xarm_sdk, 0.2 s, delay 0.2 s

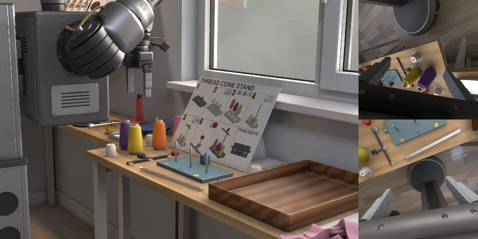R 313 46 271, 0 0 -100, 0 -100 0, 110. L 290 451 173, -3 -52 -86, 47 75 -47, 110. Base. Camera -324 -1345 482, 48 86 -19, 87 -49 1
right.set_servo_cartesian([312.9, 46.4, 270.9, -179.9, -0.1, 0.1])
right.set_gripper_position(850)
left.set_servo_cartesian([290.4, 451.1, 172.7, -151.4, 12.9, 154.7])
left.set_gripper_position(850)
base.move(0.0, 0.0, 0.0)

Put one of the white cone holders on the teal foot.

right.set_servo_cartesian([313.2, 46.5, 270.4, -180.0, 0.0, 0.1])
left.set_servo_cartesian([292.1, 392.0, 157.3, -149.6, 19.5, 136.1])
base.move(0.1, 0.0, 0.0)
